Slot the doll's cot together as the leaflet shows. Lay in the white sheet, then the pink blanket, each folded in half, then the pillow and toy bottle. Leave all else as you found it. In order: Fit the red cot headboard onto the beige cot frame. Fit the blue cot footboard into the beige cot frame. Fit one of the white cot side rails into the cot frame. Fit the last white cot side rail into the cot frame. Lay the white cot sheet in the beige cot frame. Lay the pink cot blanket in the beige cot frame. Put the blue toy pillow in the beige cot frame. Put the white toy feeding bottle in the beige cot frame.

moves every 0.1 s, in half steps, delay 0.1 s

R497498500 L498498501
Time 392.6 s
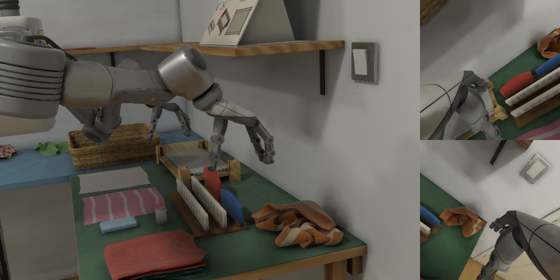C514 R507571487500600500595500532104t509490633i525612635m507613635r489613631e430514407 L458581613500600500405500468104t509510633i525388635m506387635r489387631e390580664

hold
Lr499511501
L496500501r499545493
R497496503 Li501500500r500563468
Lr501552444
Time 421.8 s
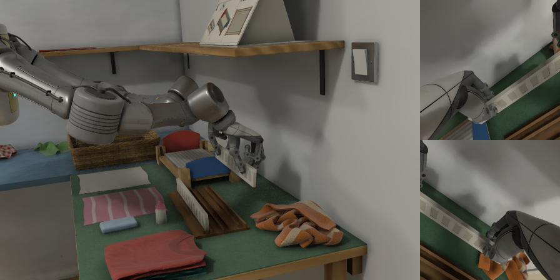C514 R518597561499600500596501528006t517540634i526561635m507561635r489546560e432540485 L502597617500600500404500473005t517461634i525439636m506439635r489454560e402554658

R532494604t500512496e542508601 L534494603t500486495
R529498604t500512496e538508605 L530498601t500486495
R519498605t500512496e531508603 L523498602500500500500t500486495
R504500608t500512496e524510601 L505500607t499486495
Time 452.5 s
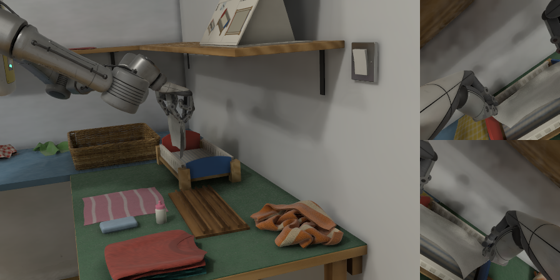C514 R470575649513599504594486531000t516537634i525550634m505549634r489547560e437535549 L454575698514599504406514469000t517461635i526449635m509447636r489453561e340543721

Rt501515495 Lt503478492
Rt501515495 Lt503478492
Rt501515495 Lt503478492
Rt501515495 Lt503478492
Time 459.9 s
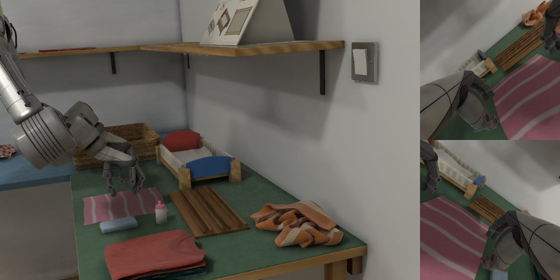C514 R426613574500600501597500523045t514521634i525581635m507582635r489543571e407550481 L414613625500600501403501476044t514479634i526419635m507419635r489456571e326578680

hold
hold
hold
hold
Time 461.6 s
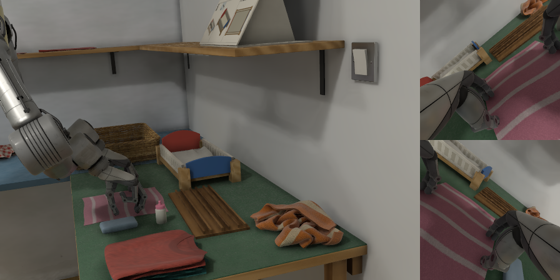C514 R426628574500600500597500526045t514521634i525581635m507582635r489543571e404554483 L412628625500600501403500474044t514479634i526419635m507419635r489456571e322579678

L497498500
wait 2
R498500501 L498502501
R498502501 L498506501
R497504500 L498508501
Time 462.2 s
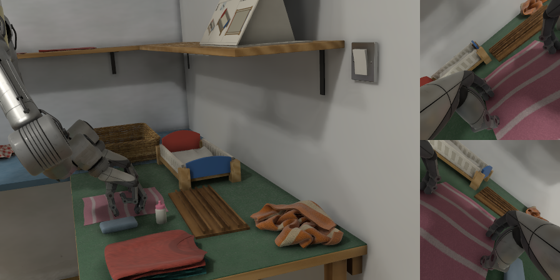C514 R426628574500600500597500526045t514521634i525581635m507582635r489543571e404554483 L412628625500600501403500474044t514479634i526419635m507419635r489456571e322579678

R497504500t500502500i500498500m500498500 L497508500t500497500i500502500m500502500
R497506500t501505500i500495500m500495500 L497510500t501494500i500505500m500505500
L497508500
Rt501505500i500495500m500495500 Li500505500m500505500
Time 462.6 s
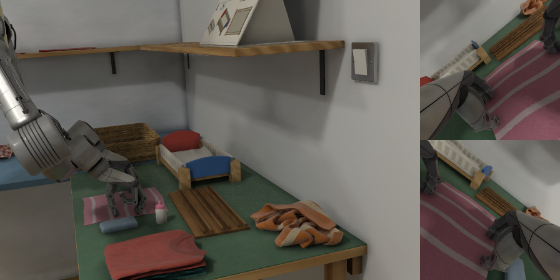C514 R426628575500600500597500526043t514521634i526581636m507580635r489543571e404554483 L412628625500600501403501474044t514480634i526420635m507420635r489456571e322579678

R500504500t501505500i500494500m500495500 L498506501t500499500i500505500m500505500
Rt501506500m500495500 Li500506500m500505500
Rt501506500i500493500m500495500 Li500506500m500505500
R497506500t501506500i500493500m500495500 Li500507500m500505500
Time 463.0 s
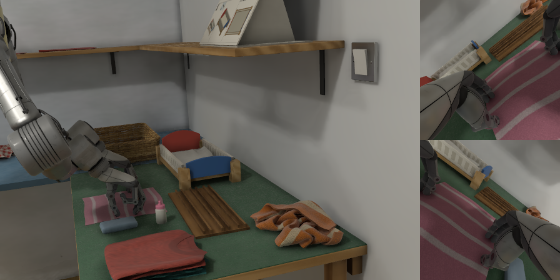C514 R426628575500600500597500526036t514523635i526577636m507574635r489543571e404554483 L413628625500600500403500474039t514480634i526424636m507426635r489456571e322579678

Rt501507499i500492499m500495500 Li500502500m500505500
Rt501507499i500498499m500495500 Li500502499m500505500
R496506498t501507500m500495500 Lm500505500
R496504498t500503500m500495500 Lm500505500
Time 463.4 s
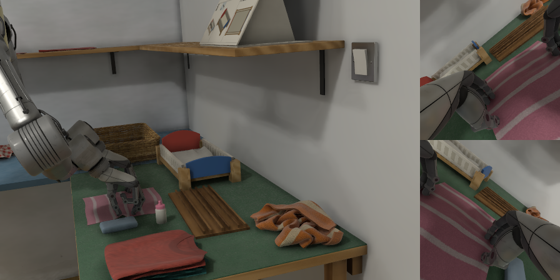C514 R426628575501600500597499526027t515527634i526573636m507568635r489543571e404554483 L413628625501600500403501474035t514479634i526425636m507432635r489456571e322579678

Rt500500499m500494500 Lm500505500
Rt500499499m500494499 Lm500505500
Rm500494500 Lm500505500
Rt500505500i499498500m500498499 Lm500506500
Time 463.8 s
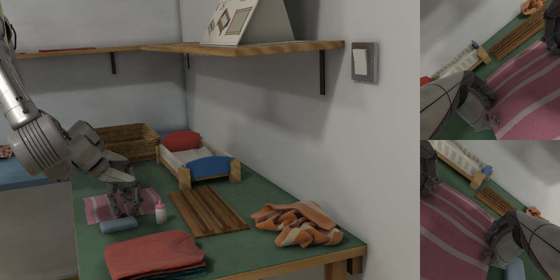C514 R426628575500600500597500526024t515528634i526573635m507564636r489543571e404554483 L413628625500600500403500474031t514479634i526426635m507437636r489456571e322579678

Rt501512498i499495499m500496498r500501497 Lm500506500
R496506498t502519495i499492498m499493496r500500497 Lt501496500m500501500
Rt502519495i499492498m499493497r500500497 Lt501489498i499503499m500502498r500500499
Rt501512496r500500497 Lt502483497i499507499m499505497r500500497
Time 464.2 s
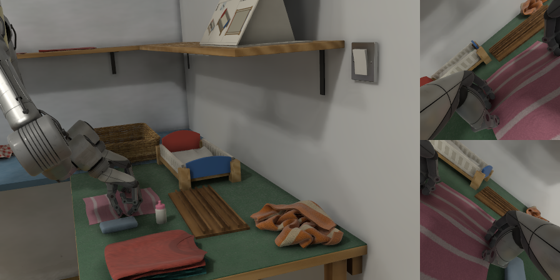C514 R426629575500600500597500526012t516536633i525569635m507559634r489544569e403554483 L412628625500600501403500474028t514479634i526427635m507442636r489456571e322579678

Rt499505499i500495499m500497499r500500497 L497506500t502479495i499509498m499508496
R497504500t499504499i500496499r500500497 Lt501484496r500500497
Rt499504499m500496499r500501497 Lt500491498i499507499m500504499r500500497
Rt499505499i499496500m500495499r500501497 L496506501t499494499m500504499r500500497
